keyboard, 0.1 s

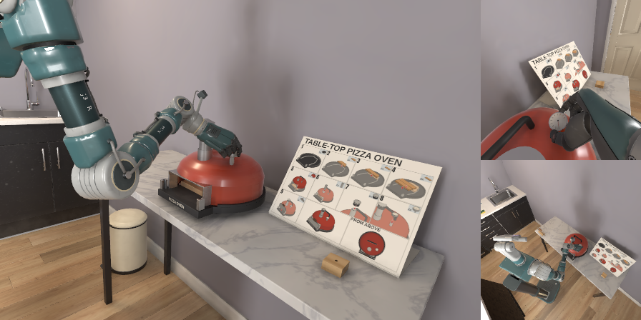R -10 221 903, 35 72 60, 87 -3 -48, 22, tips 15 22 124, 15 72 125, 6 45 63, -10 43 56, -22 42 51. Base. Camera 1284, 2 26 96, 100 -9 0

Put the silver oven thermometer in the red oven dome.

> z2 thumb -1 -2 0 index 0 3 0
